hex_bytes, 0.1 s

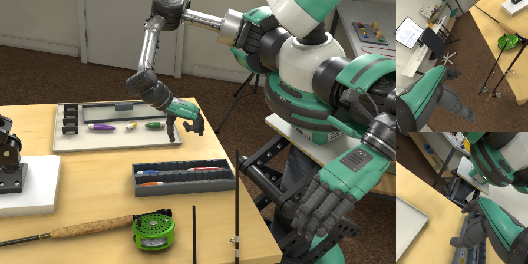R 22 605 985, 16 99 4, 95 -16 28, 47, tips 15 3 125, 16 87 125, 6 43 77, -10 40 66, -22 38 59. L 258 460 524, 0 100 -1, 88 0 48, 96, tips 15 12 123, 21 -106 124, 4 -106 125, -13 -107 122, -28 -104 102. Base. Camera 1428, 4 52 86, 100 -9 0

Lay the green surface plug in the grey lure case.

9127A97EB8427F48227F5800800800800800800800800800800800800800800800800800800800800800000800800800800800800800800800800800800800800800800800800
